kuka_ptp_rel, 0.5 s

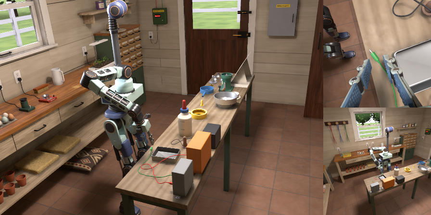R joints 101 78 61 109 116 -53 -97, 330 -277 76, 12 32 -94, 99 -6 10, 32. Torso joints 443. Base. Camera 1121 -1833 1078, -37 84 -40, 93 37 -7

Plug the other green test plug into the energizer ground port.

PTP_REL {A1 -5.83, A2 7.78, A3 0.17, A4 -14.62, A5 7.87, A6 -14.80, A7 -15.51}
